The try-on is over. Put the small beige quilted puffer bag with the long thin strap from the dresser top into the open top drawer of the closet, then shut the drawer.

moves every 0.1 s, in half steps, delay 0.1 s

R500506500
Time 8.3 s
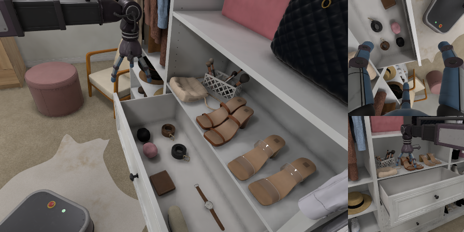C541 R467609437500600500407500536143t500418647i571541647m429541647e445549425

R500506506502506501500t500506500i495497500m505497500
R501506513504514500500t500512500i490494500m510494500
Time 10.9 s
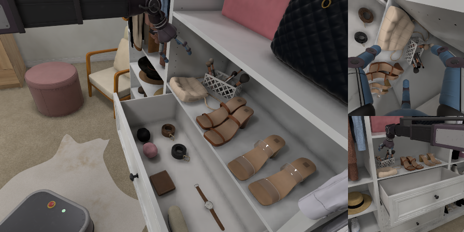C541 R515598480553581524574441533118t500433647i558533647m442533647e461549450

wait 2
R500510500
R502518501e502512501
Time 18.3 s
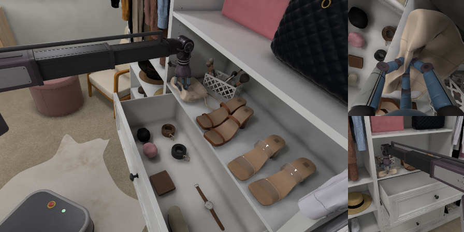C541 R527651485510599504592490537002t500490649i506505649m493505649e500591469

Rt500522487i475485481m525485481
Rt500532478i464478465m536478466
R496504498502500494500t500535475i461476460m538477461
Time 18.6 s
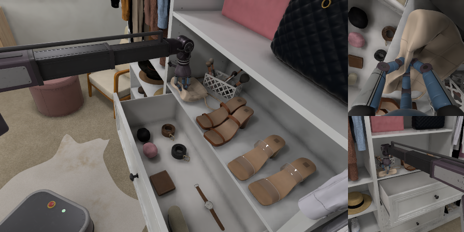C541 R527651485510599504592490537000t500491648i505504649m495504648e500591469

R492502494505500489500
R483498489509500478500
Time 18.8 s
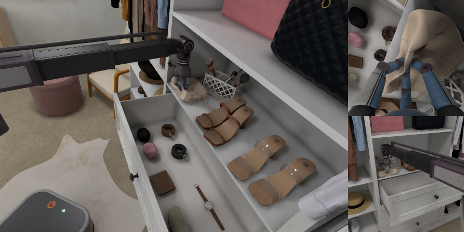C541 R527651485510599504592489537000t500491648i505504648m496504648e500591469

R472490484514500467500
R454478476519498454500
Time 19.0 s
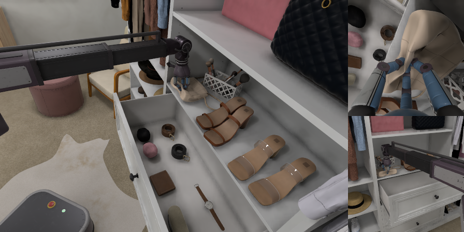C541 R526651484515599505592484537000t500491648i505504648m496504648e496591467

R435466464523496445500
R410456451526492444500
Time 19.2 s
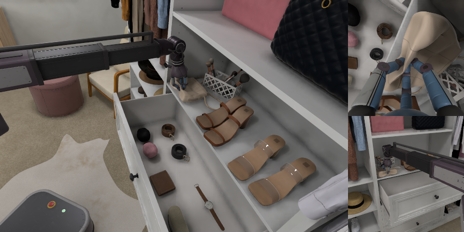C541 R524650483525596510589473536000t500491648i505504648m496504648e488591463

R393452440525486450500
R378452433523482455500
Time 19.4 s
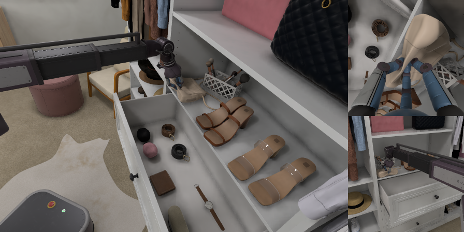C541 R518646480539590517583457535000t500491648i505504648m496505648e473591456

R375452432521480461500
R375448432521480461500
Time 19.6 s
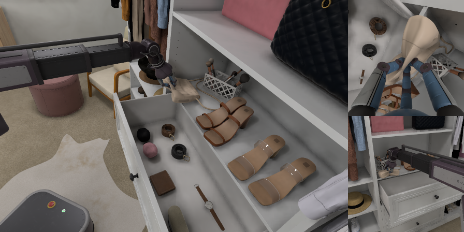C541 R510642475549583524575445536000t500491648i505504649m496504648e458591446

R383440438522480459500
R412424452527486453500
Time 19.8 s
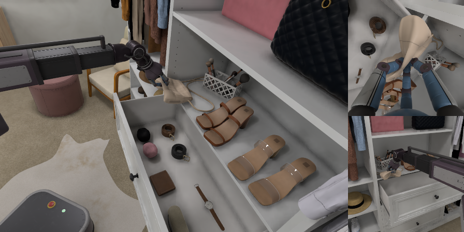C541 R500637470556576532567435536000t500491648i505504649m496505648e445591437

R445404466531490446500
R476388479536496441500
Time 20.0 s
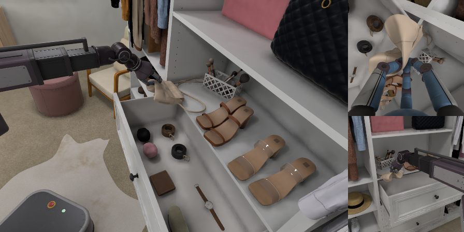C541 R492631466563567539557426535000t500491648i505504649m496504648e432591428

R494376484539500438500
R497366486539502438500
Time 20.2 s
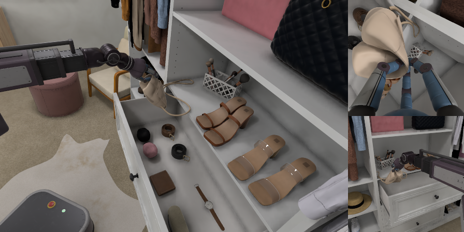C541 R489623464571553546544415529000t500491648i506504649m496504648e425591422

R493362482539502438500
R486360472539502438500
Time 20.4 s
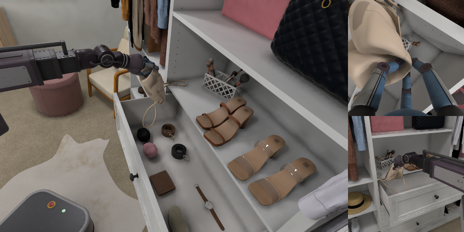C541 R490612463579535550530407519000t500491648i506504649m496504648e420591419

R482364460536504439500
R488376436531508446500
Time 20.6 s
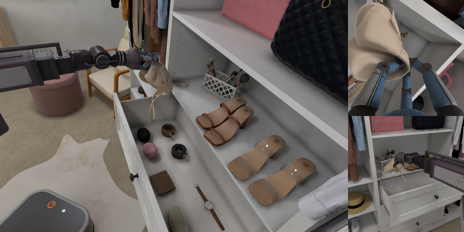C541 R489601462583517553514401509000t500491648i506504649m496504648e417591416

R500394413527512453500
R521422389519518465500
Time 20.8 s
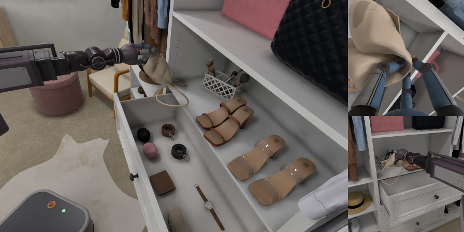C541 R488590458585499552499400500000t500491648i506504649m496504648e414591412

R539448376515520476500
R554470367509524484500
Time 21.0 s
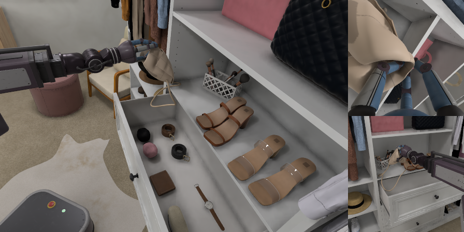C541 R488582450586487549488401494000t500491648i506504649m496505648e413591408

R562484363506524492500
R565492362502526494500
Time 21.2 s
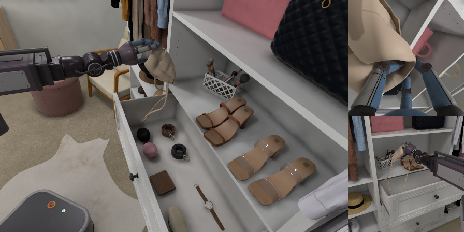C541 R492579440588481543483402492000t500491648i506504649m496505648e415591402

R565496362502526496500
R564496364502526496500
